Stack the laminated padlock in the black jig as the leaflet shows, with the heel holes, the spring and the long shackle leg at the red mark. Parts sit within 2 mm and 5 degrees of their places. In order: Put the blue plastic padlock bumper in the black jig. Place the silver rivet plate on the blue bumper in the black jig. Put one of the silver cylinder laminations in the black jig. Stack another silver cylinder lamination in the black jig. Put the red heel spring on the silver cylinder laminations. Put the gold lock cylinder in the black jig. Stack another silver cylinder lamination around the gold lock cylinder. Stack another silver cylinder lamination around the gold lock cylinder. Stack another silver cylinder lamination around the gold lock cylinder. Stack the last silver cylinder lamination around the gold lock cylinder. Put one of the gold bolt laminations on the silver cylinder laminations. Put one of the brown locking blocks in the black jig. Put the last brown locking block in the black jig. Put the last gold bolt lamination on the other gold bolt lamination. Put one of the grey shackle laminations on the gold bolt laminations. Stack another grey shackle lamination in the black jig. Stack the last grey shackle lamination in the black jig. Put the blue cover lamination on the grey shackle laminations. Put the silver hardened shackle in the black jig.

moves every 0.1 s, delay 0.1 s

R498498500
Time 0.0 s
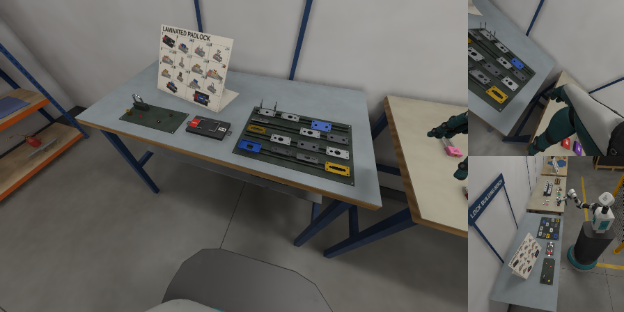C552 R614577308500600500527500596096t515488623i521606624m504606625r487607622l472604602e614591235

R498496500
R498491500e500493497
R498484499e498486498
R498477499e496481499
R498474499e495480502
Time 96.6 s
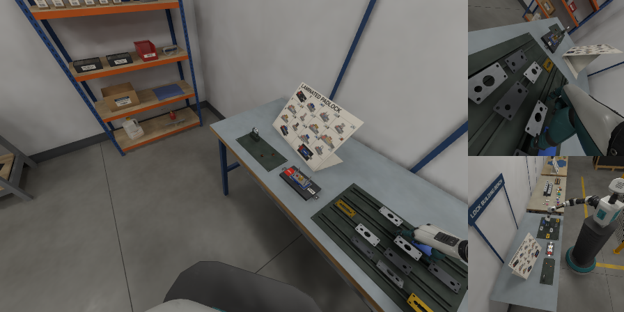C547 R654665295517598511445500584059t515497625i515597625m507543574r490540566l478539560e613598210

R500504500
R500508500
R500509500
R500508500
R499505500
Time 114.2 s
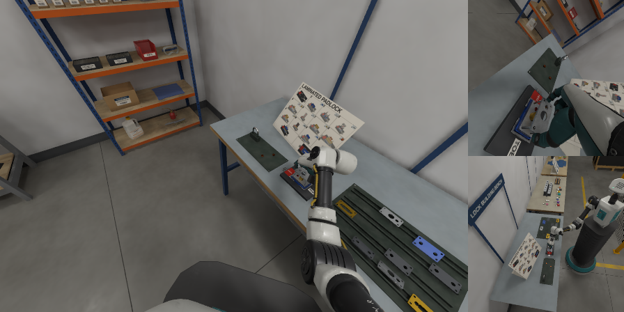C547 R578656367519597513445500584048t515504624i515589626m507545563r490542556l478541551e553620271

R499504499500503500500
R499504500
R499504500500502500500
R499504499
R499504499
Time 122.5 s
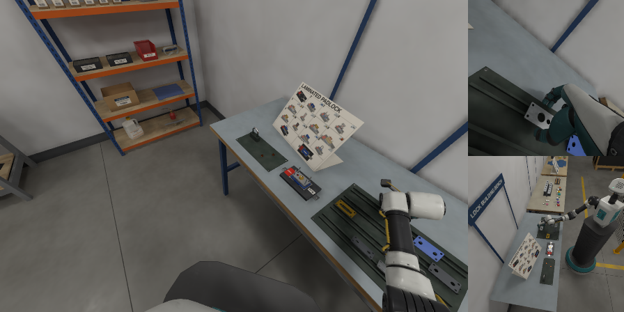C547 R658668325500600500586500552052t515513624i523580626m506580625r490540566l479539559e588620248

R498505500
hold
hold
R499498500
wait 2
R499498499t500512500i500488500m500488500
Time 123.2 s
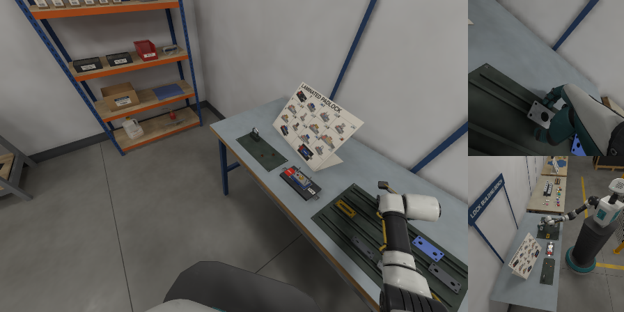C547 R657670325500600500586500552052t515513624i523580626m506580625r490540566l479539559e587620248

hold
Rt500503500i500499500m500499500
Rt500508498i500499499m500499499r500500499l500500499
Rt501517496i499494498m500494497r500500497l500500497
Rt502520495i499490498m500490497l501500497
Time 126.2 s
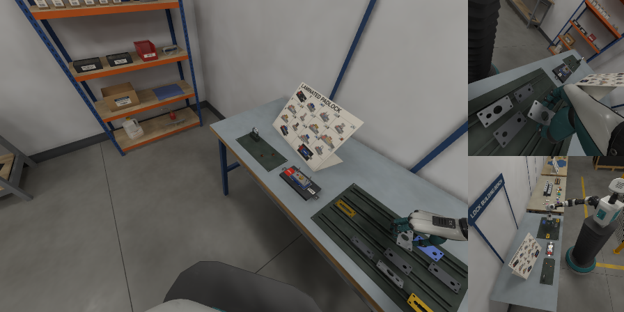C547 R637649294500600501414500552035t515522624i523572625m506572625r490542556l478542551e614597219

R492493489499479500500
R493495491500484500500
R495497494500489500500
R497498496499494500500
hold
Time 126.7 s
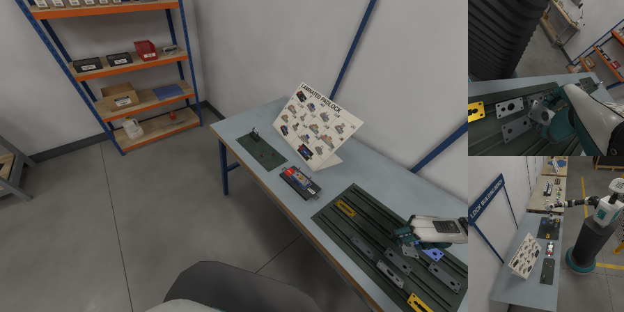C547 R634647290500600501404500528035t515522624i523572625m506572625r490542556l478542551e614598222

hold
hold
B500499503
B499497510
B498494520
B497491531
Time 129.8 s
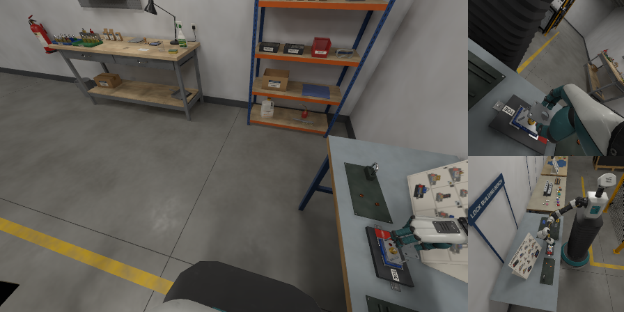C547 R634647290500600501404500527035t515522624i523572625m506572625r490542556l478542551e614598222

hold
R498499500
R498502499
R498505499
R498507499
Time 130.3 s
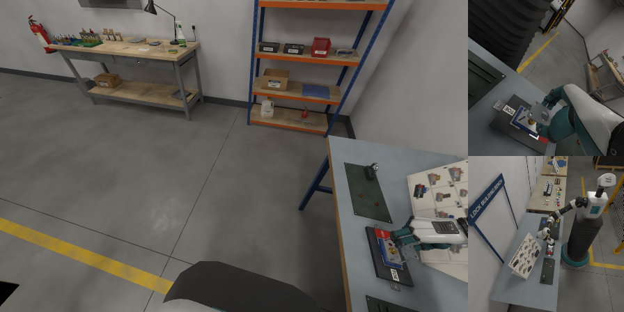C547 R634649290500600501404500527035t515522624i523572625m506572625r490542556l478542551e613599222

R498507500499501500500
R498505500
R498502500
hold
R499498499
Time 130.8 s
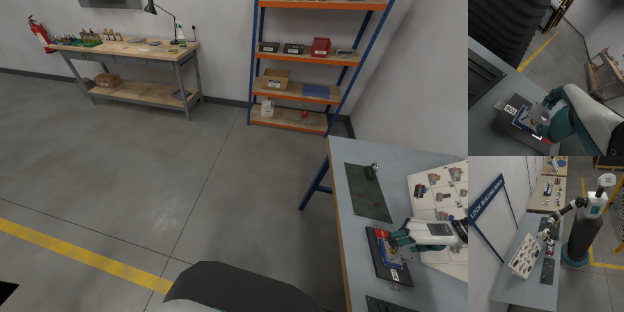C547 R634652290500600500404500528035t515522624i523572625m506572625r490542556l478542551e612601223

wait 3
R499499500
R500501500500501501500
R500503500
R499504500500501501500
R499504500
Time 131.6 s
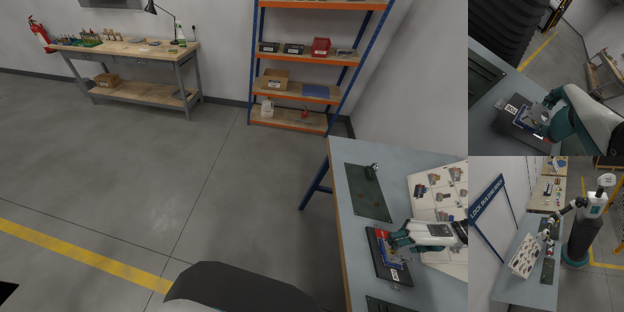C547 R634653290499600500404499529035t515522624i523572625m506572625r490542556l478542551e612601223

R499504500
R498503500
R498503500
R499503499
R499503499500499500500
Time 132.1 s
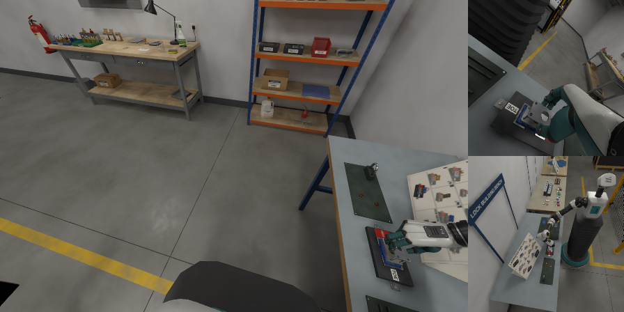C547 R634656290499600500404499529035t515522624i523572625m506572625r490542556l478542551e611603224

R499504500500498500500
R498504500500498500500
R498504500500497500500
R499503499
R499503500500498500500
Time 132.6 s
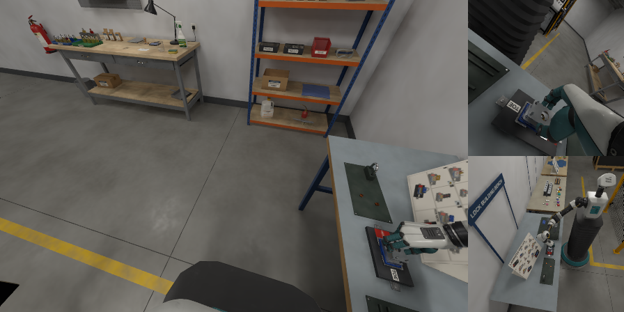C547 R634659290498600500403498526035t515522624i523572626m506572625r490542556l478542551e609604227

R499503500
R498504500
R499504499
R499503499
R499501500
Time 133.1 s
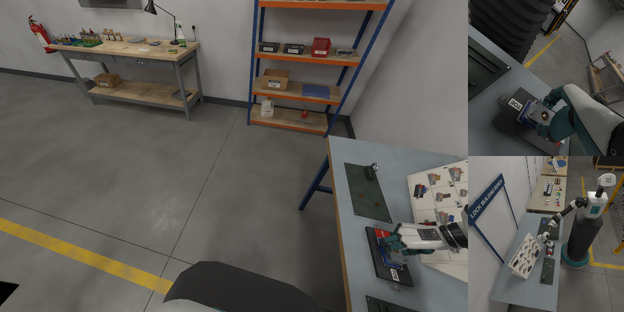C547 R634662290498600500403498525035t515522624i523572626m506572625r490542556l478542551e608605228

R498501500
hold
R498500499
R499501499
R499501499
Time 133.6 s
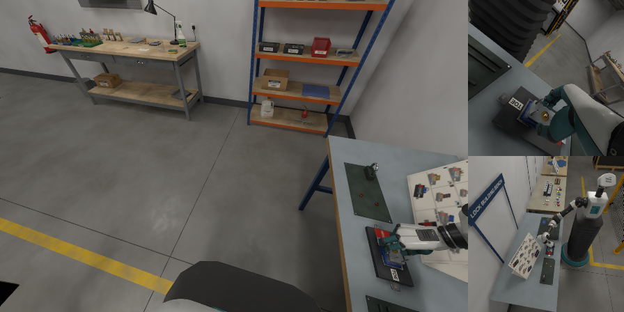C547 R634663290498600500403498525035t515522624i523572626m506572625r490542556l478542551e608606229

R499500499500501499500
R499500499
R499500499500501500500
R499500499
hold
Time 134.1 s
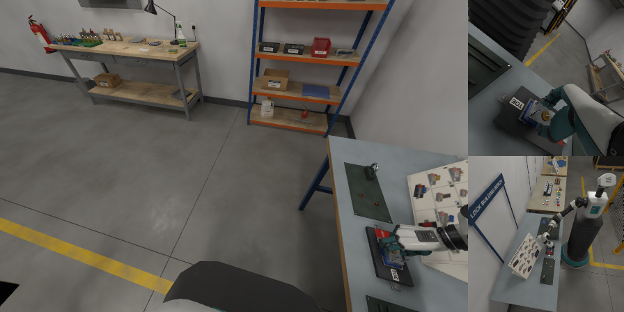C547 R635664290498600500403499526035t515522624i523572626m506572625r490542556l478542551e608606229

hold
Rt501510498i500494499m500495499
R499498499t501500500i500499500m500499500
Rt500498500i500502500m500502500
R499497499t500496500i500504500m500504500
R498496500t500492500i500508500m500508500r500499502l500499501
R498495500t500493500r500498505l501498505
R498492500t500496500i500504500m500503500r500499503l500499504
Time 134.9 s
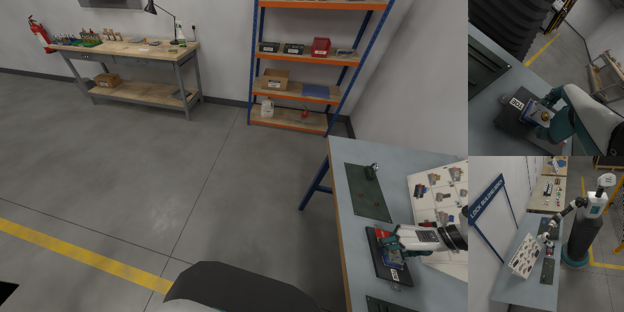C547 R634663290498600500403499526051t515514624i523580626m506580625r490541559l478540553e608606228

R499487499r500499506l501498504
R499480500l500499504
R499475500i500499500r500500504l501500504
R499472500
R499473499r500500501
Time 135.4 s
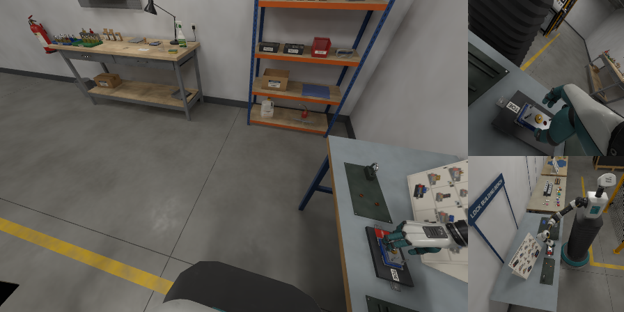C547 R635654290499600500403499526052t515513624i523580626m506580625r490540565l479539559e611602225

R498478499l500500501
R498484499
hold
R499496500
hold
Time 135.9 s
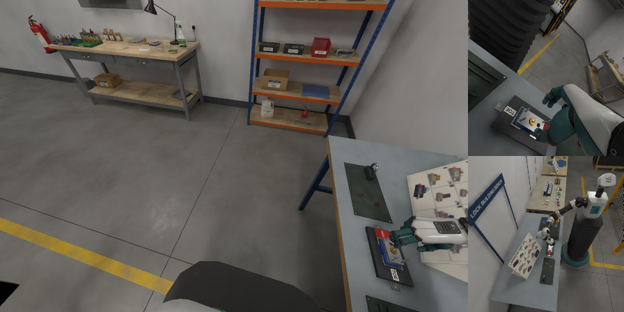C547 R634647290499600500403499526052t515513624i523580626m506580625r490540566l479539560e614599223

hold
hold
B497500497
B487501488
B473502475
B459504463
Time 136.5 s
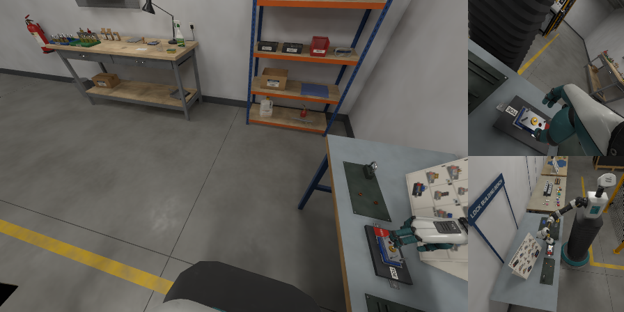C548 R634648289498600499403498526052t515513624i523580626m506580625r490540566l479539560e612598216

B449505453
B442506447
B440506445
B440506445
B446505450
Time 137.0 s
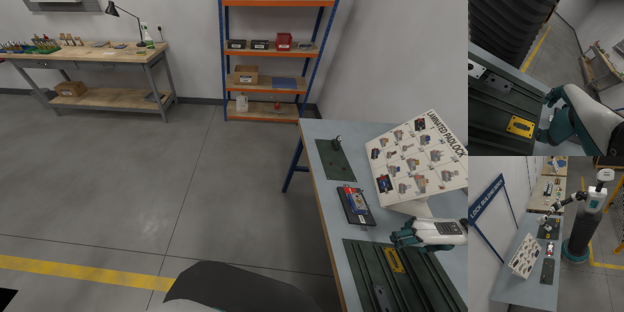C547 R634647289498600500403499526052t515513624i523580626m506580625r490540566l479539560e613598223

B456504459
B468503469
B482502482
hold
hold
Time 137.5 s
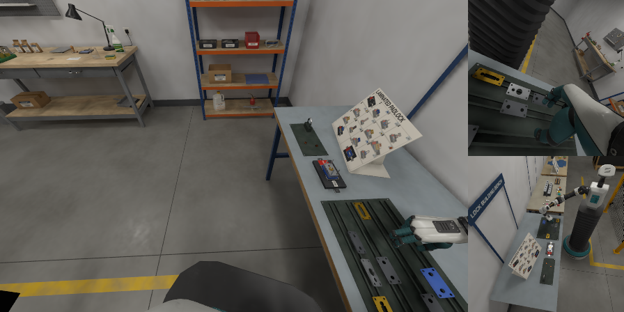C547 R635647291499600500403499526052t515513624i523580626m506580625r490540566l479539560e614600227

hold
hold
hold
hold
hold
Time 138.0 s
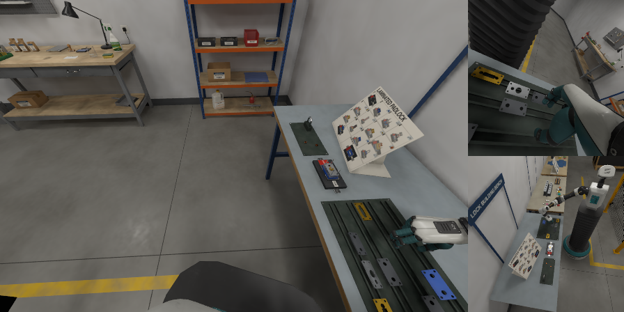C547 R634647290498600500403499526052t515513624i523580626m506580625r490540566l479539560e613599223

hold
hold
hold
R496499498500499501500t500504500i500496500m500496500
R492499495500497502500t501506500i500497500m500498500l500500499
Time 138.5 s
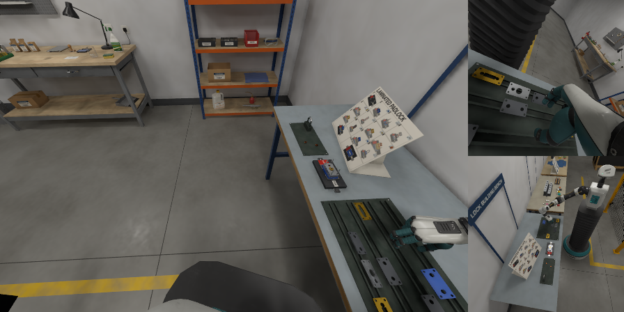C547 R634647290498600500403499526052t515513624i523580626m506580625r490540566l479539560e614599223

R486502491500495504500t500503500i500497500m500497500l500499500
R482506489500494505500t500506499i500496499m500496499l500500499
R477512485501492507500t499500500i500499500m500499500l500500501
R474516483501490508500t500499500
R472520482501489509500
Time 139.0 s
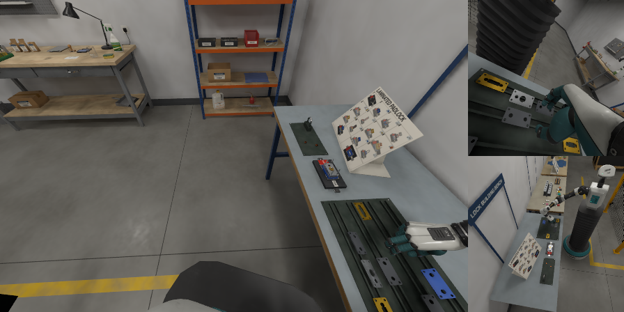C547 R626652284489599500402490515042t515519624i523575625m506576625r490540566l479539560e613600218

R472521483501489509500
R475520485501491508500l500500499
R479517487501493506500
R485512491501495504500
R490507494501496503500
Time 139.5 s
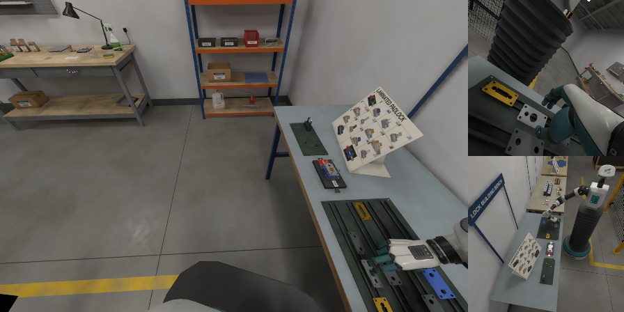C547 R614661277477597499403477500044t515517624i523576626m506576625r490540566l478539559e609605215

R495502497
hold
hold
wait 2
R499501500
R499504500
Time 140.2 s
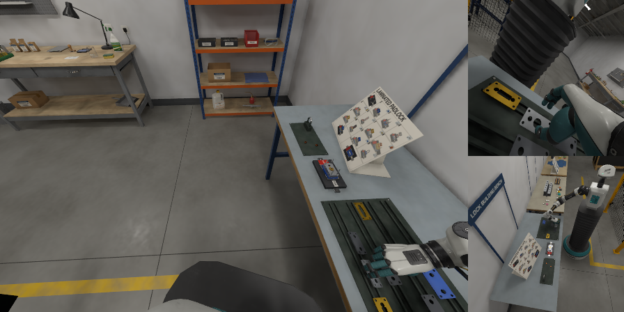C547 R612664275475597499403474496044t515517624i523576626m506576625r490540566l478539559e608607215

R500508500
R500510500
R500509500
R499506500
R499502500
